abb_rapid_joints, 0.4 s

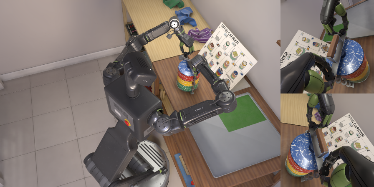R joints 117 32 -103 106 82 -63 58, 498 -49 1037, -1 0 -100, 93 36 -1, 21, tips 15 27 124, 23 63 125, 7 62 124, -10 43 56, -22 42 51. L joints 84 27 -54 69 93 -87 -34, 575 114 1042, 1 0 -100, -29 96 0, 20, tips 15 -32 124, 24 -67 125, 6 -66 124, -10 -43 56, -22 -42 51. Torso joints 369. Base. Camera -470 -662 2286, 38 47 -80, 74 -67 -4
T_ROB_R: MoveAbsJ [116.9,32.1,-103.0,106.2,82.1,-63.3,57.9], vmax, fine, tool0;
T_ROB_R: g_MoveTo 20.8;
T_ROB_R: Set_thumb [15.2,26.8,124.1];
T_ROB_R: Set_index [23.3,62.7,125.0];
T_ROB_R: Set_middle [6.7,62.3,124.3];
T_ROB_R: Set_ring [-10.3,43.3,55.6];
T_ROB_R: Set_little [-22.1,42.0,50.8];
T_ROB_L: MoveAbsJ [83.7,27.4,-54.1,68.9,92.6,-87.4,-33.6], vmax, fine, tool0;
T_ROB_L: g_MoveTo 19.8;
T_ROB_L: Set_thumb [14.6,-31.6,123.7];
T_ROB_L: Set_index [24.3,-66.9,125.0];
T_ROB_L: Set_middle [6.4,-65.8,124.1];
T_ROB_L: Set_ring [-10.0,-43.3,55.9];
T_ROB_L: Set_little [-21.8,-41.7,51.1];
Set_torso [369.3];
Set_base [0.0,0.0,0.0];

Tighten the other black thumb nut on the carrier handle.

T_ROB_R: MoveAbsJ [116.9,32.1,-103.0,106.2,82.2,-63.3,57.8], vmax, fine, tool0;
T_ROB_R: g_MoveTo 6.2;
T_ROB_R: Set_thumb [15.9,37.1,121.2];
T_ROB_R: Set_index [22.7,59.2,124.1];
T_ROB_R: Set_middle [6.5,57.8,122.6];
T_ROB_R: Set_ring [-10.4,43.6,55.3];
T_ROB_R: Set_little [-21.7,42.1,50.9];
T_ROB_L: MoveAbsJ [83.0,32.6,-57.6,85.9,75.9,-81.0,6.8], vmax, fine, tool0;
T_ROB_L: g_MoveTo 25.1;
T_ROB_L: Set_thumb [14.6,-29.5,123.8];
T_ROB_L: Set_index [24.4,-69.4,125.0];
T_ROB_L: Set_middle [6.4,-68.3,124.1];
T_ROB_L: Set_ring [-10.2,-43.6,55.7];
T_ROB_L: Set_little [-21.4,-41.7,51.1];
